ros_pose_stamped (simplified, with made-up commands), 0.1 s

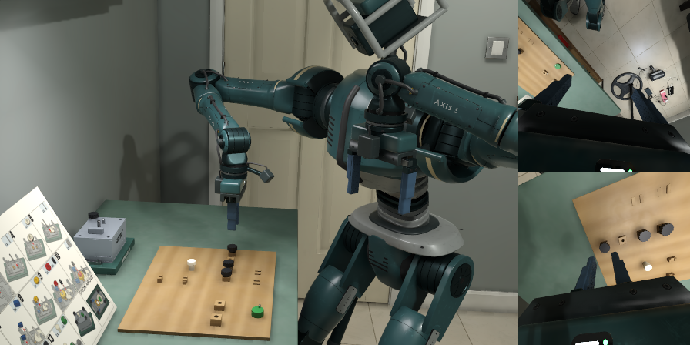R 281 -231 96, 0 -1 -100, 70 72 -1, 29. L 308 249 314, 0 0 -100, 0 100 0, 110. Base. Camera 1094 943 671, -58 -76 -30, -80 59 3
right_pose: {position: {x: 0.2814, y: -0.2314, z: 0.0956}, orientation: {x: 0.377, y: 0.926, z: -0.003, w: 0.000}}
right_gripper: {position: 0.0288}
left_pose: {position: {x: 0.3075, y: 0.2486, z: 0.3142}, orientation: {x: 0.000, y: -1.000, z: 0.000, w: 0.000}}
left_gripper: {position: 0.1100}
base: {forward: 0.0000, left: 0.0000, turn_left: 0.000}

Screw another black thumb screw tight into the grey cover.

right_pose: {position: {x: 0.2760, y: -0.2266, z: 0.0686}, orientation: {x: 0.370, y: 0.929, z: -0.001, w: 0.002}}
left_pose: {position: {x: 0.3076, y: 0.2486, z: 0.3141}, orientation: {x: 0.000, y: -1.000, z: 0.000, w: 0.000}}
base: {forward: -0.0001, left: -0.0002, turn_left: 0.000}
